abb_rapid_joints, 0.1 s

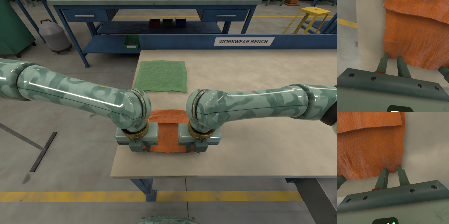R joints 89 30 -91 126 112 -110 131, 370 -83 836, 0 0 -100, 2 -100 0, 26. L joints 104 28 -106 126 109 -92 127, 372 84 837, 0 1 -100, 1 -100 -1, 26. Torso joints 237. Base. Head 0 52. Camera 186 0 1265, 62 0 -78, 0 -100 0
T_ROB_R: MoveAbsJ [89.0,30.3,-91.1,126.4,111.6,-109.8,130.8], vmax, fine, tool0;
T_ROB_R: g_MoveTo 26.2;
T_ROB_L: MoveAbsJ [103.9,27.8,-106.1,126.0,109.4,-92.3,126.9], vmax, fine, tool0;
T_ROB_L: g_MoveTo 25.7;
Set_torso [237.4];
Set_base [0.0,0.0,0.0];
Set_head [-0.1,51.5];

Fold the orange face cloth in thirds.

T_ROB_R: MoveAbsJ [88.8,31.1,-91.1,126.7,111.5,-109.7,130.1], vmax, fine, tool0;
T_ROB_R: g_MoveTo 29.7;
T_ROB_L: MoveAbsJ [103.9,28.6,-106.3,126.5,109.2,-92.3,126.6], vmax, fine, tool0;
T_ROB_L: g_MoveTo 29.2;
